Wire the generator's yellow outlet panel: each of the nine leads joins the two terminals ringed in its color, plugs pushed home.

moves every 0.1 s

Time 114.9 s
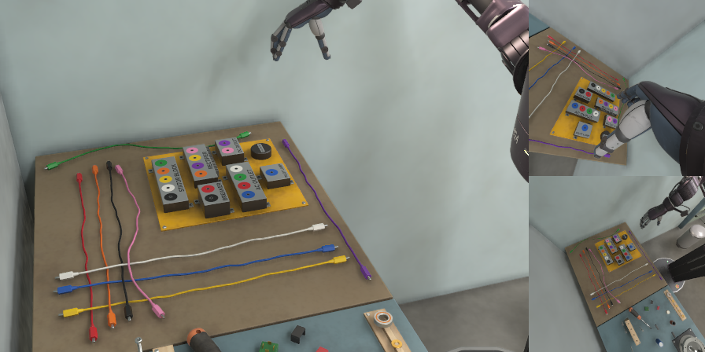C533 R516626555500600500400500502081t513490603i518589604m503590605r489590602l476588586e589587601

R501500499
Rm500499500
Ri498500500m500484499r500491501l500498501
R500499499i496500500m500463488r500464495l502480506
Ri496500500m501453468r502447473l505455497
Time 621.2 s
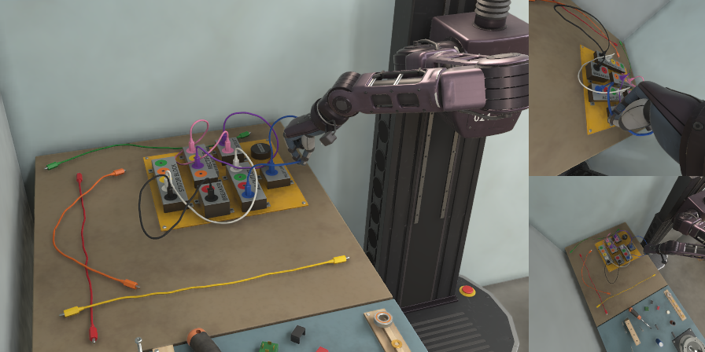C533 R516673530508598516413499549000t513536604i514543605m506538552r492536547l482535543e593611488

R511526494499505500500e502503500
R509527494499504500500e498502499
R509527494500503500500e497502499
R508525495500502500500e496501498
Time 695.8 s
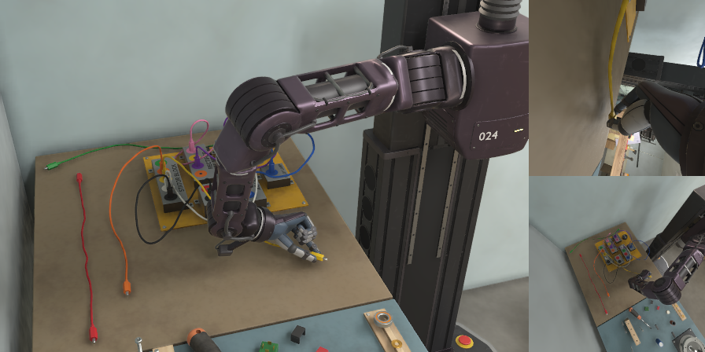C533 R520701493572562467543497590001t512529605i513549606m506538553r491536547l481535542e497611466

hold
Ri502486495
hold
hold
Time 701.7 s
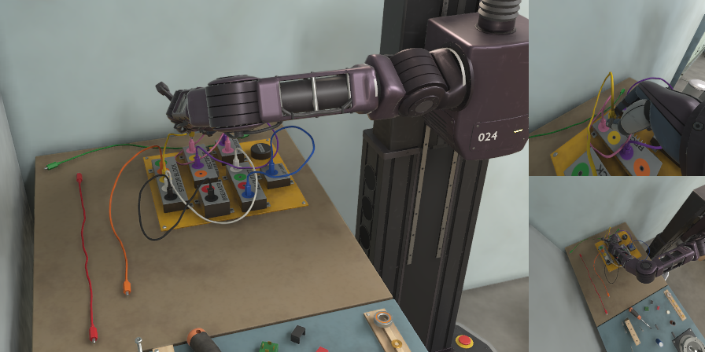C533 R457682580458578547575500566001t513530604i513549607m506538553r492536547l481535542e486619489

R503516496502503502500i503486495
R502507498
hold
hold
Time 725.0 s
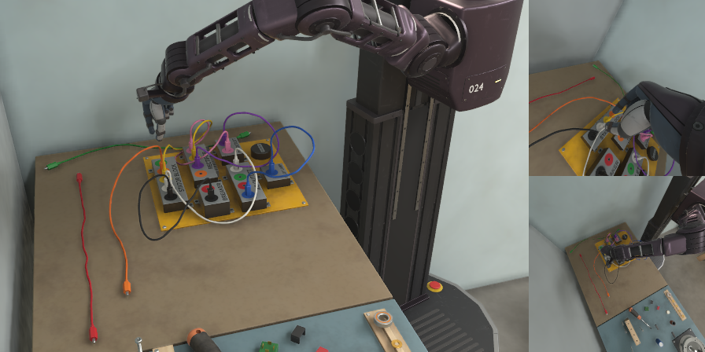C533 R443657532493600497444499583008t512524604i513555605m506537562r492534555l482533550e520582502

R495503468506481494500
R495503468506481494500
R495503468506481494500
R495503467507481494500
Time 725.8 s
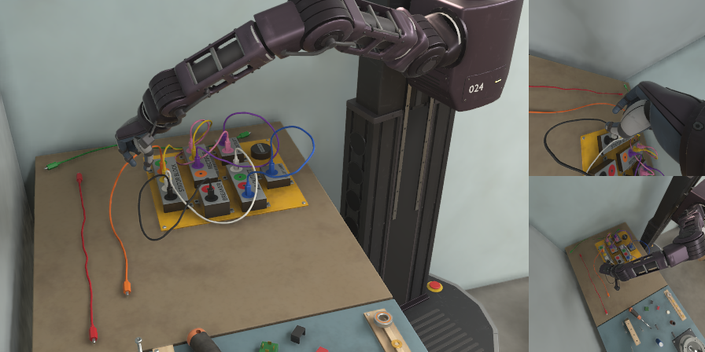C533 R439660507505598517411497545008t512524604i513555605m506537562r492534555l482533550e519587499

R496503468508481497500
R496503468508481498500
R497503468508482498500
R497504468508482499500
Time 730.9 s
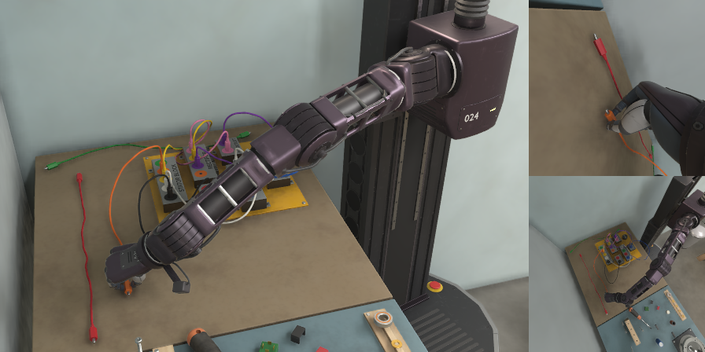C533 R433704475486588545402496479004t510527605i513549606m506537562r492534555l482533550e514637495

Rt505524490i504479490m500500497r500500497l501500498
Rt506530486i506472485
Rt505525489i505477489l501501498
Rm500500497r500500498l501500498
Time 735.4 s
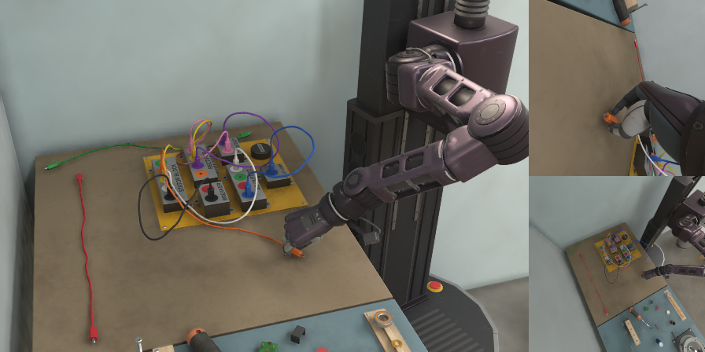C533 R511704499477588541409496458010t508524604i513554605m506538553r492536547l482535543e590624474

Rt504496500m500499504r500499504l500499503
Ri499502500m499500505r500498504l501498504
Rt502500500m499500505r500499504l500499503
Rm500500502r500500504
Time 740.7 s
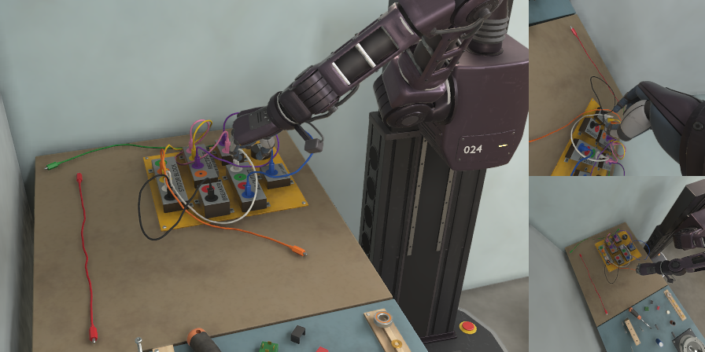C533 R489651501493588547400496492013t512521604i513558605m505537562r492534555l482533550e571572486

R501499502 B540485434
B534487444
B526490456
B518494469
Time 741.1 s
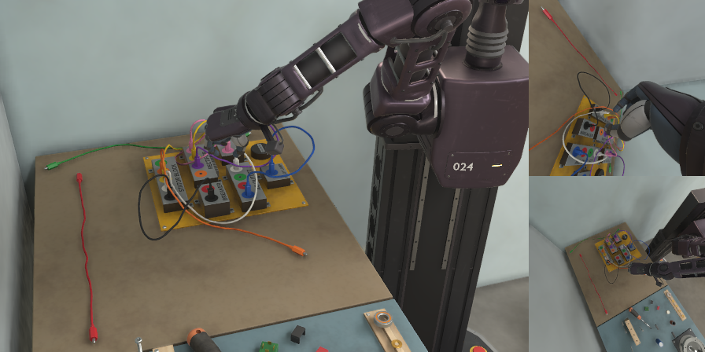C533 R479651504500588547400496508013t512521604i513558605m505537562r492534555l482533550e557572476

B510497484
hold
hold
hold
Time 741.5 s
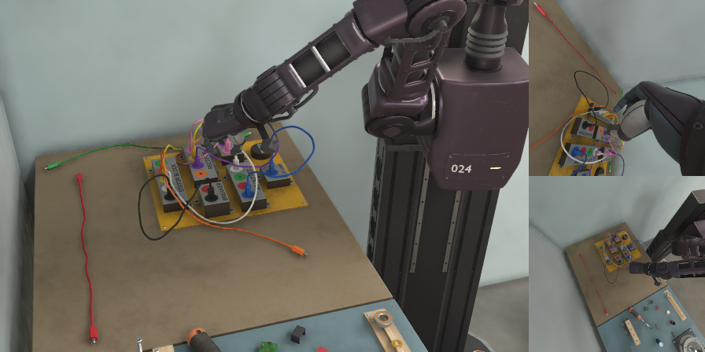C533 R479650505501588547401496509013t512521604i513558605m505537562r492534555l482533550e554572474

hold
hold
hold
hold
R502500500500502500500
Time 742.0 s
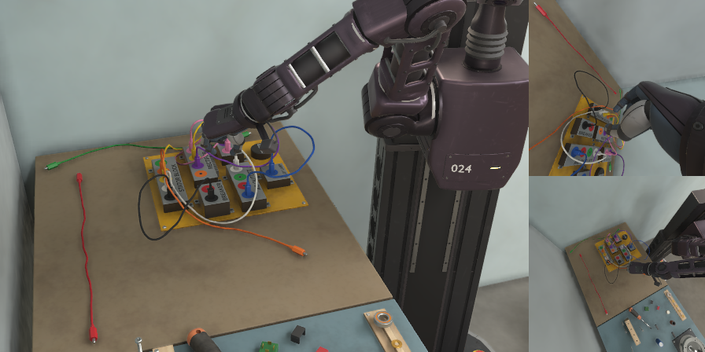C533 R478651505501588547401496509013t512521604i513558605m505537562r492534555l482533550e554572474

R503501500501504500500
R506502499502509500500e498502497
R508504499502513500500e496502497
R510505498503517499500e492502497
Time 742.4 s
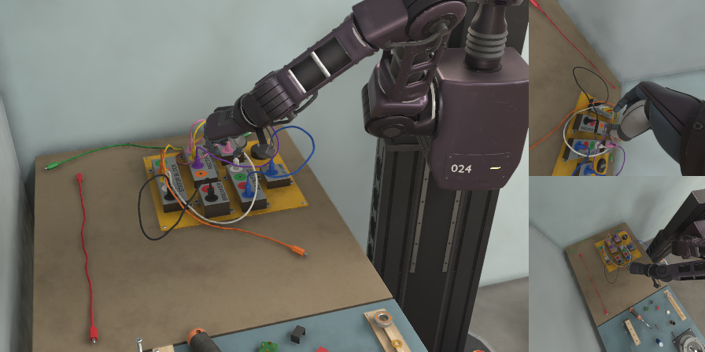C533 R480651505506587548402496519013t512521604i513558605m505537562r492534555l482533550e554572473

R511506499504519499500e489503497
R511506498504520499500e487503497
R512506498504520499500e487504495
R512506499503520498500e486506492
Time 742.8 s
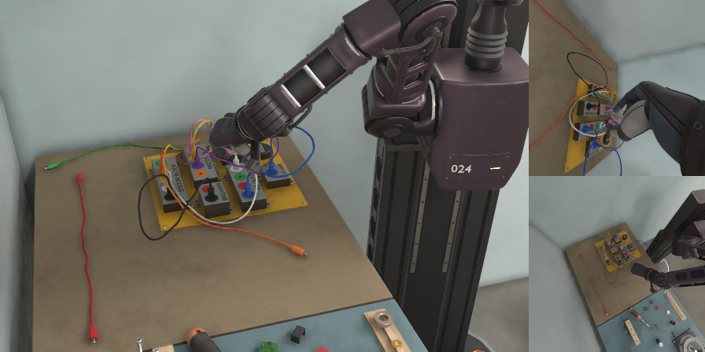C533 R485654504520585549410495544013t512521604i513558605m505537562r492534555l482533550e550574472

R512506499503520498500e486508491
R511506499503520498500
R511506499503521498500
R511506500503520497500
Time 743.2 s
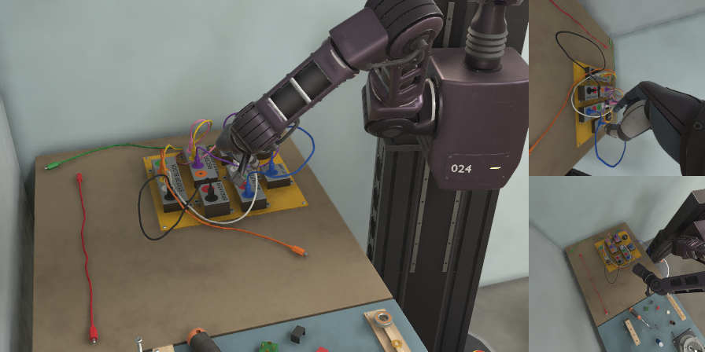C533 R489656504533582546423495563013t512521604i513558605m505537562r492534555l482533550e544577468

R512506500503520497500
R512506500503520497500
R512506500502521497500
R511506500502520496500
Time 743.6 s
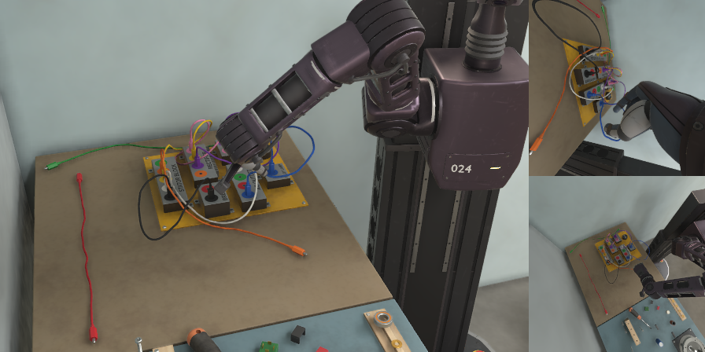C533 R493658503548579538443495582013t512521604i513558605m505537562r492534555l482533550e538581466

R511506500502520496500
R512506500502520496500
R512506500501521497500
R512508501501521497500
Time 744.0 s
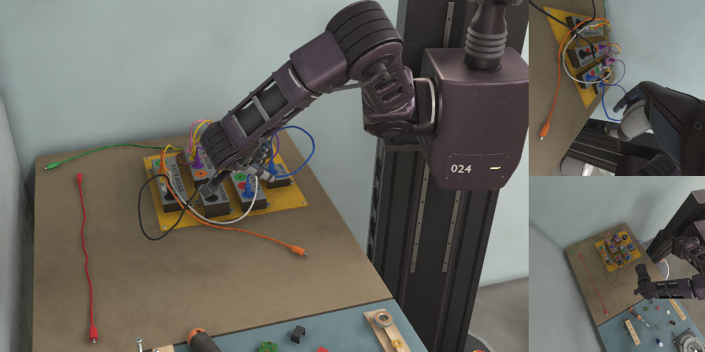C533 R498661502561575524470495595013t512521604i513558605m505537562r492534555l482533550e531584465

R511510501501520496500
R511515501501520496500
R510520501500520496500
R510524501500521496500
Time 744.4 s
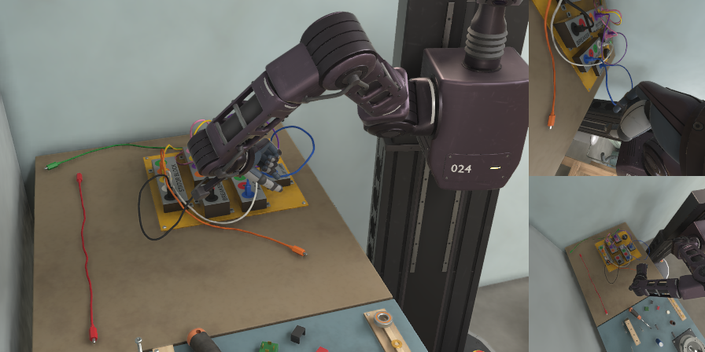C533 R502665502569572509493494600013t512521604i513558605m505537562r492534555l482533550e522588466

R509525501500520496500
R509526501499520496500
R509526502499520497500
R509526502499520497500
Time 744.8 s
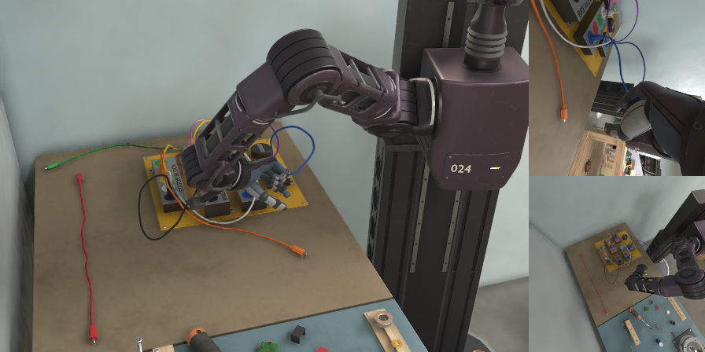C533 R506676502572568487523495597013t512521604i513558605m505537562r492534555l482533550e510595468

R509525502499520497500
R509525501498521497500e468514524
R510526501498521497500e466512532
R510524501498519497500
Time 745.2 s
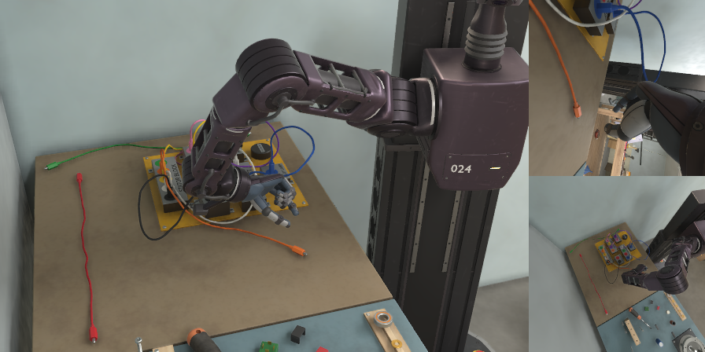C533 R509685501569565469545495589013t512521604i513558605m505537562r492534555l482533550e499601476

R509521502498516497500
R506514501498511498500e484511517
R504509500499507499500e489505514
Re494502509
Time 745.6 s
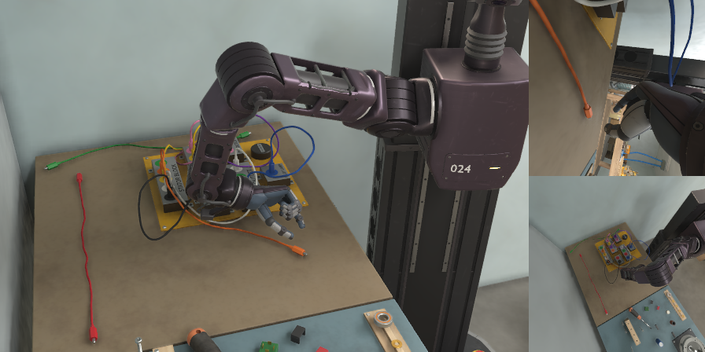C533 R511693501564561453562495578013t512521604i513558605m505537562r492534555l482533550e492605484

hold
hold
R501504500
R500510500500498501500
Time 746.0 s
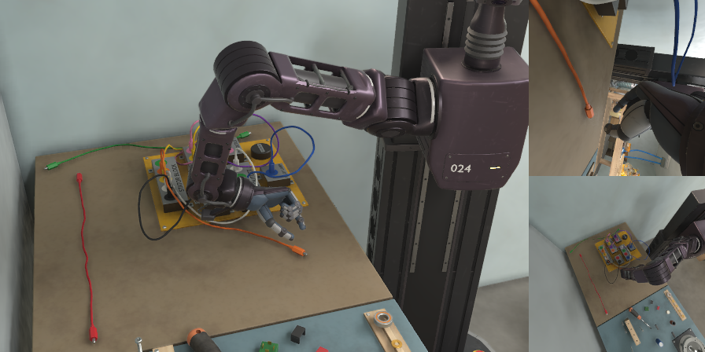C533 R511694501564561453563495578013t512521604i513558605m505537562r492534555l482533550e491605485

R500519500500497501500
R500524500500496501500
R500523500
R500517500500498500500
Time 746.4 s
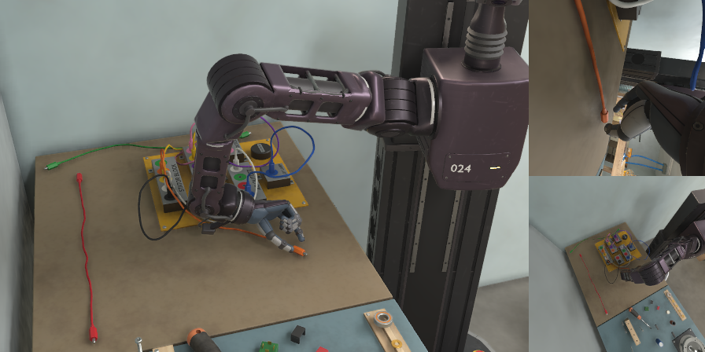C533 R511702501565561455560495580013t512521604i513558605m505537562r492534555l482533550e488611486

R500510500
R501506500
hold
Rt501500501
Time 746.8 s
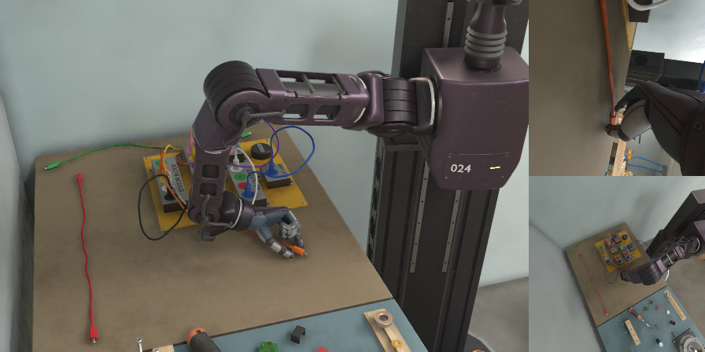C533 R511705501566561456559495581013t510521604i513558605m505537562r492534555l482533550e487614486

Rt502500501
Rt503500501
hold
Rt503505500i500495500
R501501499
Rt502506500i500495500
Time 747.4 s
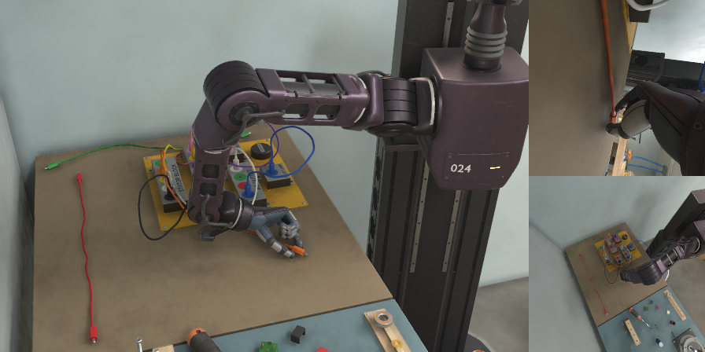C533 R511705501565561456559495581009t510524605i512555606m505537562r492534555l482533550e487614486

Rt503506500i501495500
R502501500t503506500i501494500
Rt502506500i501493500
Rt502506499i501492499
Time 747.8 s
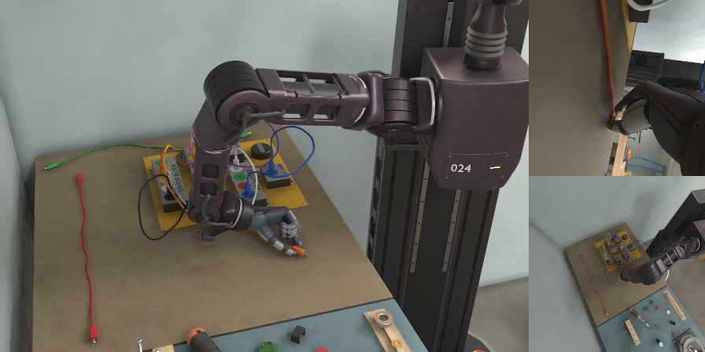C533 R511704502566561456559495581003t511528605i513552607m505537562r492534555l482533550e487614486

R501502499t502503499i501495499
Rt503513495i503485494m500500499r500500499l500500499
Rt504524490i505476489m500500497r500500497l500500498
Rt505529486i507469483l501500498
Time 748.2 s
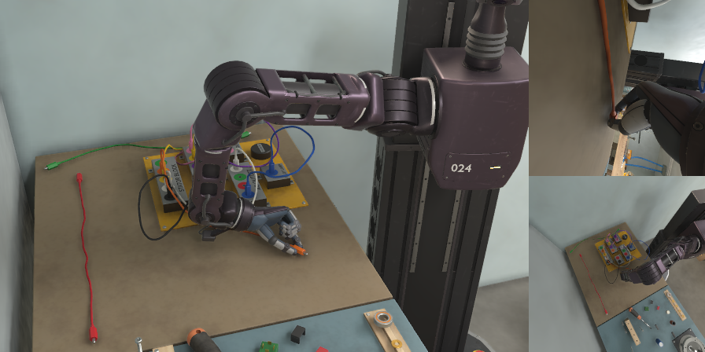C533 R511704502566561456559495581000t511532604i513551606m505537560r492534553l482533548e486614486

Rt504527487m500500497l501500498
Ri506470484m500500497r500500498l501501498
Rr500500498l500500498
Rm500500497r500500498l500500498
hold
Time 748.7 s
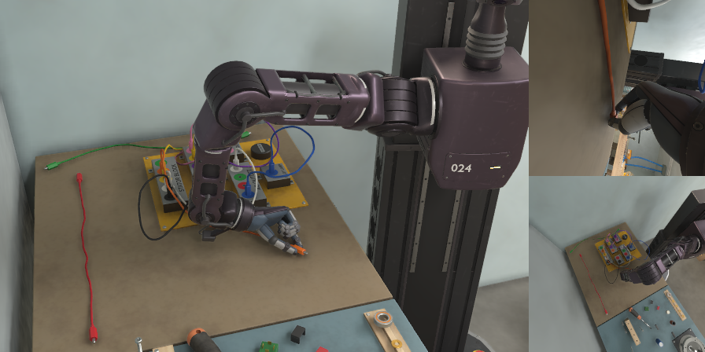C533 R511704502566561456559494581000t511532604i513551606m505537557r492534551l482534546e486614486

R500500499t504524489i506471485m500500498r499500498l500500498
R500497499t504523489m500500498r499500498
R500493499i506472486m500500498
R501489499t504520491i505476488r500501498l500501499
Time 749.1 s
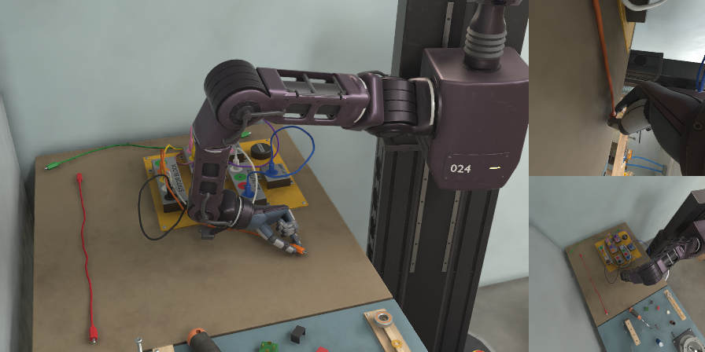C533 R511703501566561456559495581000t511532604i513550606m505537554r491534548l482534544e487613486

R502489500t502513495i503483493m500501498
R501492500t502510497i503486495
R501496500r500501499l500501499
Ri502488496
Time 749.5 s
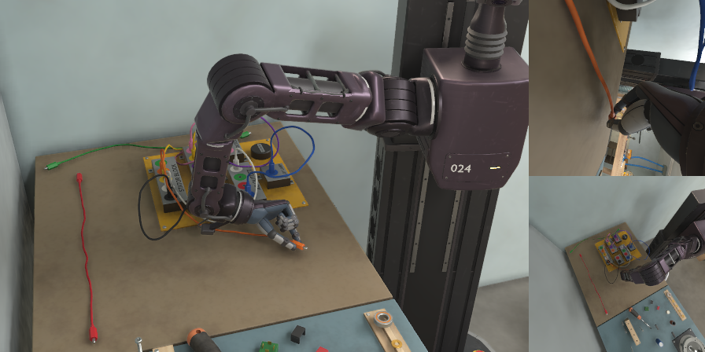C533 R511700501565562456559495581002t512529605i515549605m505538552r492535547l482535543e488611485

Rt502513496r500501500
hold
hold
R501496500
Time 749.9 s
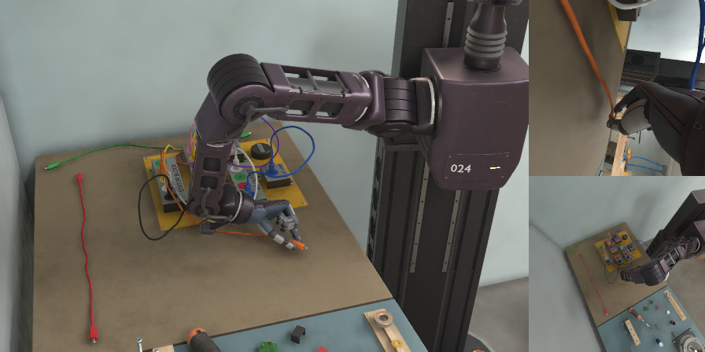C533 R511700501565561456559495581002t512529605i514549606m505538552r492536547l482535542e488611485

R501490500
R501479500
R501469500
R501460500501500501500
